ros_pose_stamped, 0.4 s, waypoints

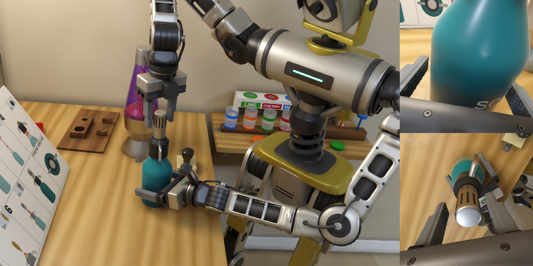R 313 -262 260, 0 -1 -100, -98 19 0, 53. L 314 -273 55, 17 -96 -22, -98 -17 0, 101. Base. Camera 901 313 728, -68 -52 -52, -65 75 11
right_pose: {position: {x: 0.3132, y: -0.2615, z: 0.2601}, orientation: {x: 0.635, y: -0.773, z: 0.003, w: 0.003}}
right_gripper: {position: 0.0528}
left_pose: {position: {x: 0.3143, y: -0.2727, z: 0.0545}, orientation: {x: 0.599, y: -0.503, z: 0.477, w: 0.400}}
left_gripper: {position: 0.1012}
base: {forward: 0.0000, left: 0.0000, turn_left: 0.000}

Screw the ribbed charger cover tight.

right_pose: {position: {x: 0.3119, y: -0.2613, z: 0.2739}, orientation: {x: 0.632, y: -0.775, z: 0.004, w: 0.002}}
right_gripper: {position: 0.0599}
left_pose: {position: {x: 0.3145, y: -0.2723, z: 0.0517}, orientation: {x: 0.603, y: -0.502, z: 0.475, w: 0.398}}
left_gripper: {position: 0.1100}
